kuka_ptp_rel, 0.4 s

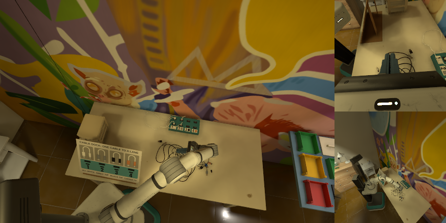R joints 18 50 82 35 93 31, 576 -33 959, -38 72 -57, 89 46 0, 1. Torso joints 511. Base. Camera 173 -166 2194, 41 26 -87, 62 -78 6

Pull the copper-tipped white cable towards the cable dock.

PTP_REL {A1 0.27, A2 -0.87, A3 -2.30, A4 0.42, A5 3.34, A6 1.60}
GRIP(0.0)
